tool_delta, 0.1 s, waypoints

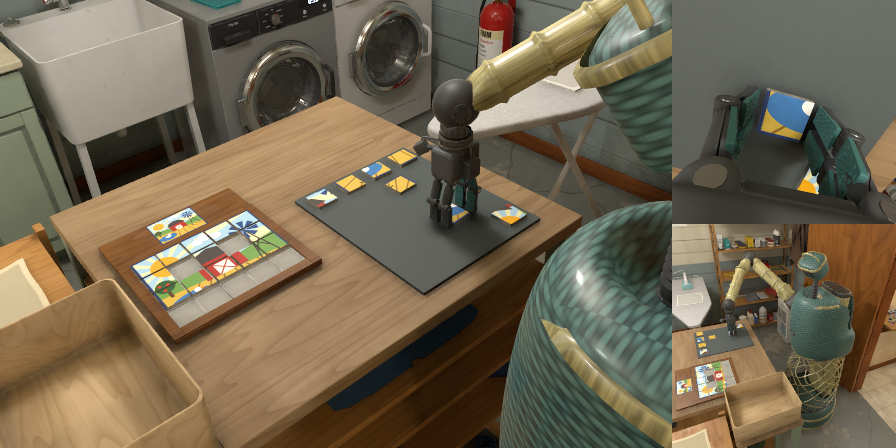R 173 765 1059, 0 100 0, 76 0 65, 62. Base. Camera 794, -5 59 80, 100 8 0

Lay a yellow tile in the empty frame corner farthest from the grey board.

R500500499500500498485 B500500500
